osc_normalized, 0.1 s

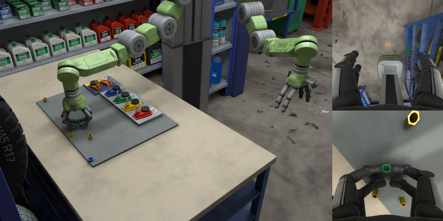R 189 -762 17, 0 -1 -100, 29 96 -1, 15, tips 18 -17 130, 18 14 130, -18 11 129, -18 -11 129. L 601 56 76, 0 0 -100, 0 -100 0, 126, tips 18 74 147, 18 -74 147, -18 -74 147, -18 74 147. Base. Camera 1335 -1005 826, -72 42 -55, 51 86 -1

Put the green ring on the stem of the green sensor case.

[-0.041, 0.132, 0.065, 0.003, -0.002, -0.163, 1.00, 0.000, 0.000, 0.000, 0.000, 0.000, 0.000, 0.000, 0.000, 0.000, 0.000, 0.000, 0.000, 0.000, 0.000, 0.000, 0.000, 0.000, 0.000, -1.00, 0.000, 0.000, 0.000, 0.000, 0.000, 0.000, 0.000, 0.000, 0.000, 0.000, 0.000, 0.000, 0.000, 0.000, 0.000]
